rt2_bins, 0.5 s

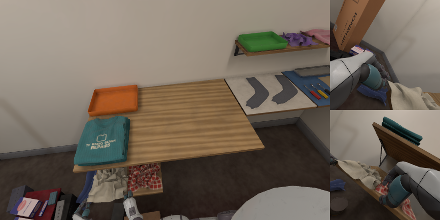R 692 162 531, 57 -11 -81, 80 -13 58, 36, tips 21 30 153, 30 86 155, 6 86 155. L 872 427 457, 85 -40 -33, -43 -90 -1, 0, tips 20 -51 153, 33 -60 154, 6 -59 153. Base. Camera 249 92 1660, 63 -32 -71, -51 -86 -6

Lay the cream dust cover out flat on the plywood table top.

0 128 128 128 128 128 128 178 128 128 128 128 128 128 128 128 128 116 135 152 143 150 126 254 129 123 124 128 132 125 128 129 126 128 128 128
